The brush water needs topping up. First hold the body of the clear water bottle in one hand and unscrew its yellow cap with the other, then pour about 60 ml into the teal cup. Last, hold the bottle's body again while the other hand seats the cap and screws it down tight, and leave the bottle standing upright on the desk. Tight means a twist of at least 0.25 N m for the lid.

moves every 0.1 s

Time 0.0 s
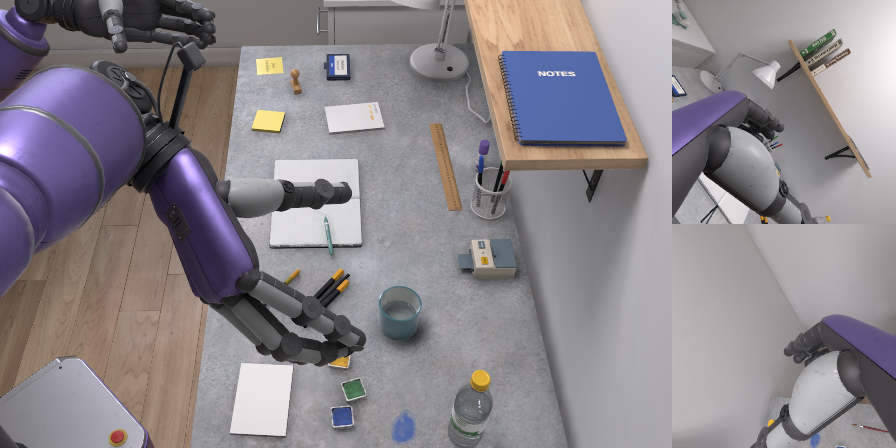C549 R499673387585550518505525403168t526482716i537682718m507683719r478684713l451681680e418593299 L407710566562496422422490439168t526518716i537318718m507317719r478316713l451319680e247783555

R499500499 L499499499
hold
Re511493518 L499500499e505496499
Re513489519 Le504493497
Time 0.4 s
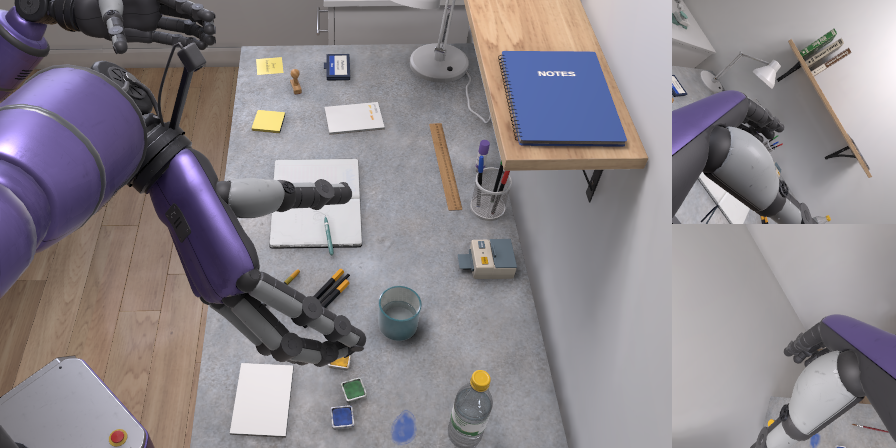C549 R499674387585550518505525403168t526482716i537682718m507683719r478684713l451681680e418592299 L407710566562496422422490439168t526518716i537318718m507317719r478316713l451319680e246783555

R499500498e515486520 Le503490495
Re516484521 Le503488494
R499500499e517482522 Le502487493
Re518481523 Le502485492
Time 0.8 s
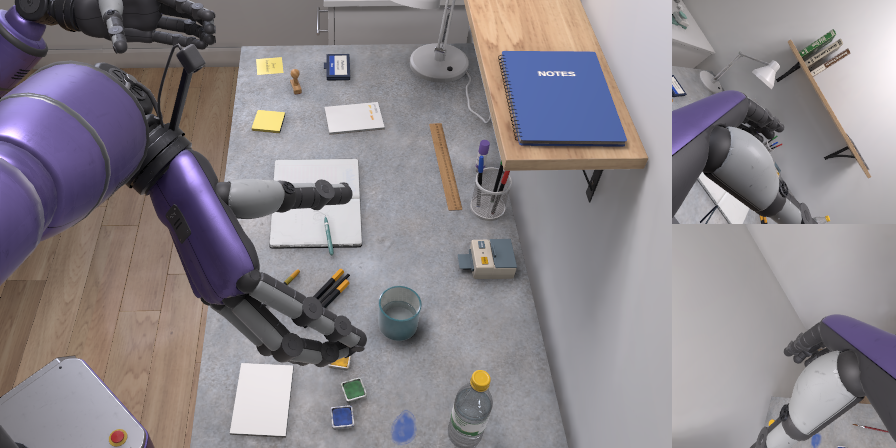C549 R499674387585550518505525403168t526482716i537682718m507683719r478684713l451681680e421587301 L407710566562495422422490439168t526518716i537318718m507317719r478316713l451319680e245779551

Re519480523 Le502484492
Re519480523 Le502483493
Re518481523 Le503483493
Re518483522 Le503483494
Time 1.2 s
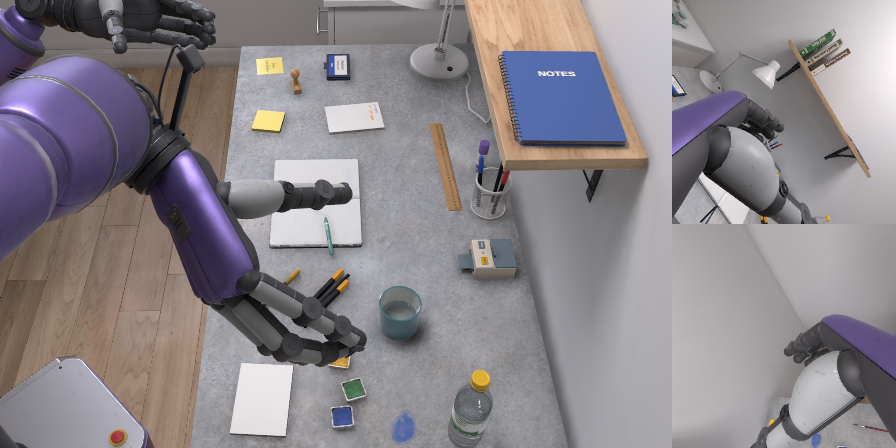C549 R499674387585549518505525403168t526482716i537682718m507683719r478684713l451681680e425579305 L407710566562495422422490439168t526518716i537318718m507317719r478316713l451319680e243773547

R498498498e517485522 Le504484495
Re515487521 L499499499e505486497
Re514490520 L499498499e506488498
R499498498 Le507491500
